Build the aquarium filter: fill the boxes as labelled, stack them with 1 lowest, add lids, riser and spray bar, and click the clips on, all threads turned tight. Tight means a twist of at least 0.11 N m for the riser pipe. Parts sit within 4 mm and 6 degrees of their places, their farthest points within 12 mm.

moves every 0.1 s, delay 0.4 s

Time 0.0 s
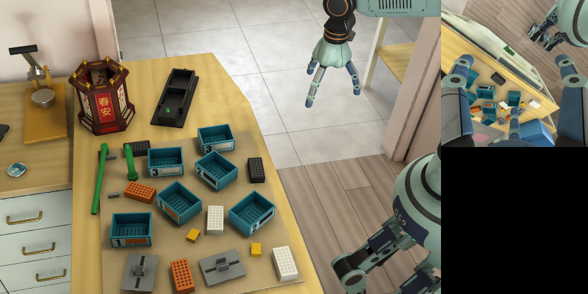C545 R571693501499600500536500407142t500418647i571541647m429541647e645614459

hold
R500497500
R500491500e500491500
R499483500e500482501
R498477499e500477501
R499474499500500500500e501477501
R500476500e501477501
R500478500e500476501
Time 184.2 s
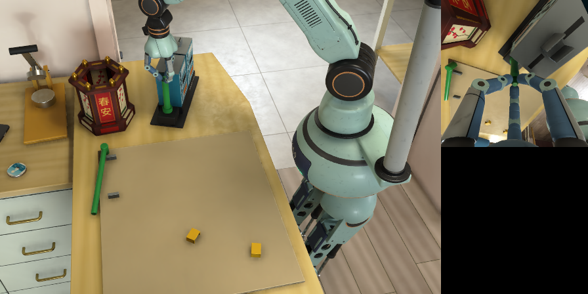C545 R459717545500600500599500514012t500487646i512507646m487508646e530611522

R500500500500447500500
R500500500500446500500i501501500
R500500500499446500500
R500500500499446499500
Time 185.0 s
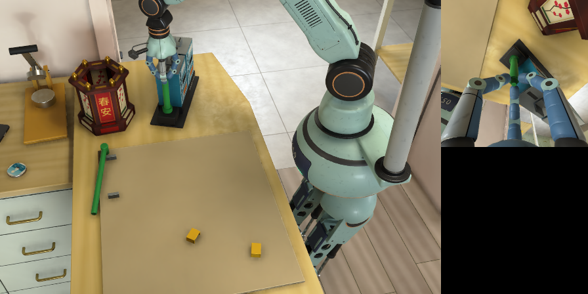C545 R459717545500600500480500598016t500484646i514508646m486508646e530611522

R500500500500447500500
R500500500500446500500
R500500500500446500500
R500500500499446499500
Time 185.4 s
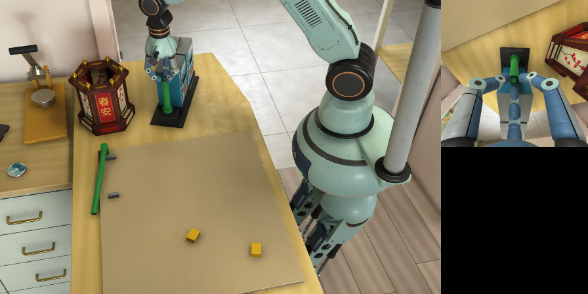C545 R459717545500600500415500553016t500484646i514508646m486508646e530611522

R500500500499446499500
R500500500500446500500
R500500500500446500500
R500500500499445500500
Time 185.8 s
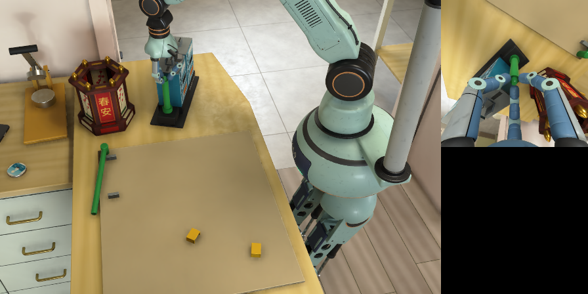C545 R459717545500600500403500475016t500484646i514508646m486508646e530611522

R500500500499446500500
R500500500500446500500t500504500i496498500m503498500
R500500500500447500500
R500500500499449500500i496498500m503498500
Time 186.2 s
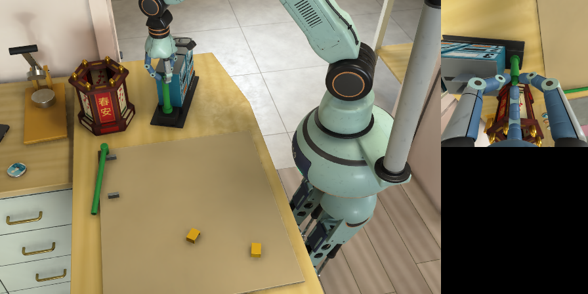C545 R459717545500600500451500413016t500484646i514508646m486508646e530611522

R500500500499463500500t500504500i496497500m504498500
R500500500500478500500t500499500i501499500m504498500
R500500500500490500500t500503498i496496497m505498497
R500501500500496500500t500511494i486490490m514493491
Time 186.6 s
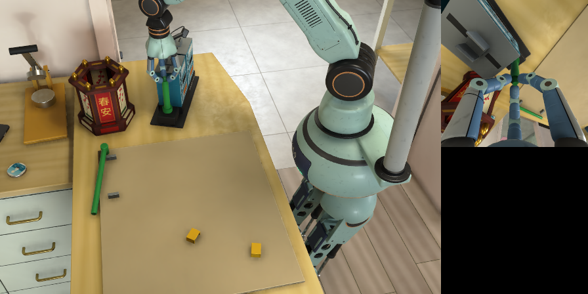C545 R459717545500600500531500405012t500487646i512507646m488507646e530611522

R500501501t500518490i477486483m521489484
Rt500513493i482488488m517491489
hold
Rt500514492i480487486m520490487
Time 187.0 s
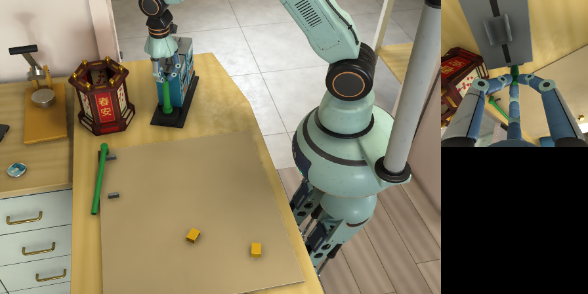C545 R459717545500600500565500424009t500487646i511508647m490505647e530611522

R500500501500503500500t500517490i476485482m523488483
R500500501501522500500t500518489i475484481m524487482
R500501501501542500500
R500501501501551500500
R500501501501553500500
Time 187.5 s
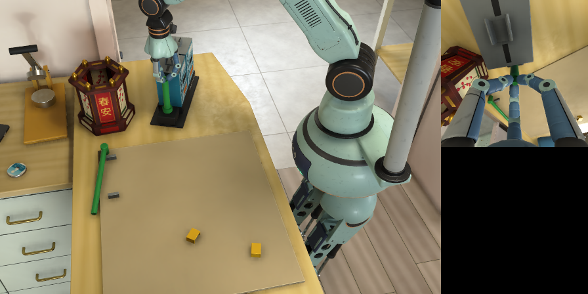C545 R459717545501600500565499424007t500489645i510507646m490505646e530611522

R500501500501552500500
R500501500501553500500
R500501501501552500500
R500501500501552500500
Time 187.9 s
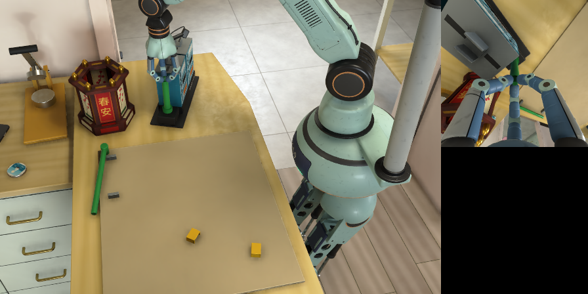C545 R459717545501600500510500401007t500489645i510507646m490505646e530611522

R500500500501553500500
R500501500501552500500
R500501500501551500500
R500501500501551500500
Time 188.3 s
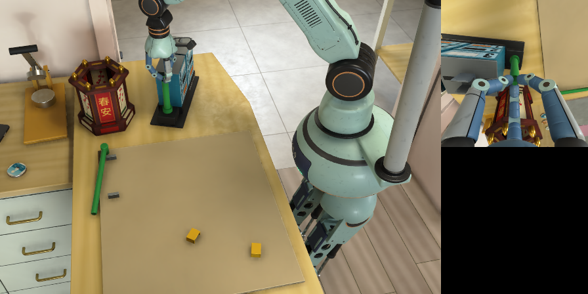C545 R459717545500600500436500423007t500489645i510507646m490505646e530611522

R500500500501553500500
R499500500501552499500
R499501500501552499500
R499501500501552500500i475485481m525488481
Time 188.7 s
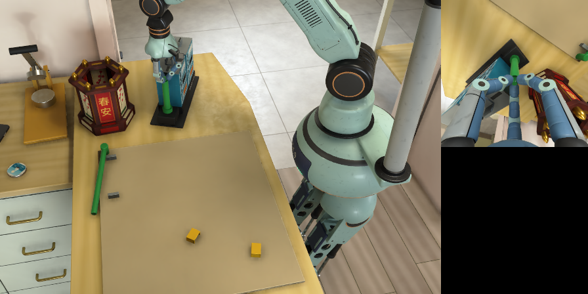C545 R459718545500600500400500492007t500489645i510507646m490505646e530611522

R499501500500552500500
R499500500500552500500
R499500500501553500500
R499501500501553500500
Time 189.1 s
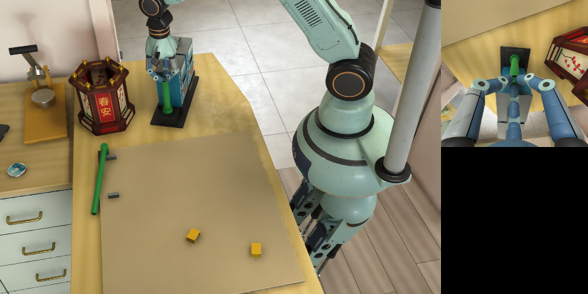C545 R459718545500600500424500565007t500489645i510507646m490505646e530611522

R499501500500552500500
R499501500500551500500
R499500500500553500500
R499500500500553500500
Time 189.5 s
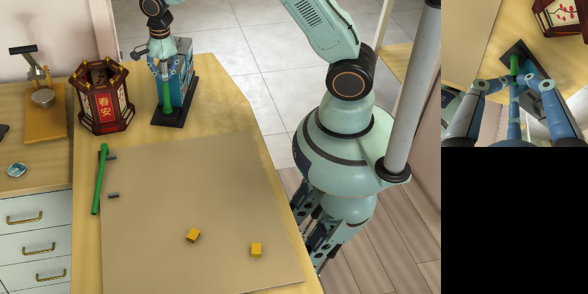C545 R460718545500600500493500600007t500489645i510507646m490505646e530611522

R499501501500552500500
R499501501501552500500
R499501501501553500500
R499501501500549500500
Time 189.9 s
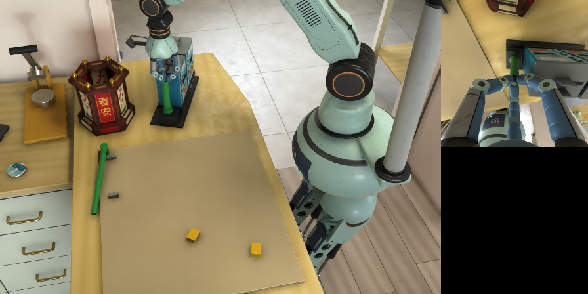C545 R460718545500600500566500575007t500489645i510507646m490505646e530611522

R499501501500531501500
hold
R499501501500501500500
hold
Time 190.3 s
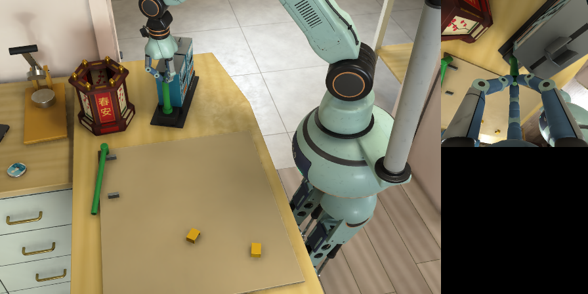C545 R459718545501600500600499507007t500489645i510507646m490505646e530611522

hold
R500500500500500500500
hold
hold
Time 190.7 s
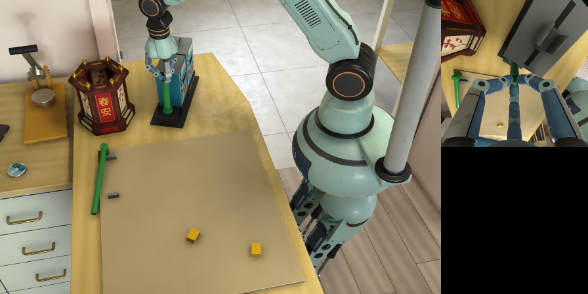C545 R459718545501600500599499488007t500489645i510507646m490505646e530611522

Ri475486482m526489481
Rt500515491i478488485m522490484
R499501501500499501500t500506497i490495495m510496495
R499501501500498501500t500499500i501500500m499500500
R500501501500494501500t500497500i503501500m498501500
R500502501500489500500m498501500
R500501501499475500500
